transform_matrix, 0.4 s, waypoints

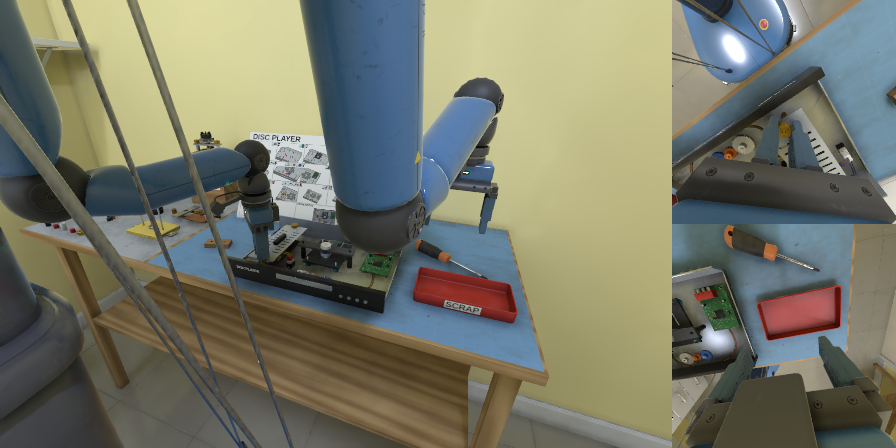R 444 -331 180, 0 0 -100, 0 -100 0, 94. L 368 82 62, 0 0 -100, 70 71 0, 18. Base. Camera -161 -307 436, 85 32 -43, 36 -93 1
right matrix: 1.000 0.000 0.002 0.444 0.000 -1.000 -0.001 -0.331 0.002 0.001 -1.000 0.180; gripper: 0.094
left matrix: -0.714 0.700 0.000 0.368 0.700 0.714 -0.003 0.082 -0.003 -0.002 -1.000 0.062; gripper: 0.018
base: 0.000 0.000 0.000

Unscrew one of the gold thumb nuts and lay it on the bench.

right matrix: 1.000 0.000 0.002 0.445 0.000 -1.000 -0.001 -0.331 0.002 0.001 -1.000 0.180
left matrix: -0.990 -0.138 0.002 0.369 -0.138 0.990 -0.002 0.082 -0.002 -0.003 -1.000 0.062; gripper: 0.000
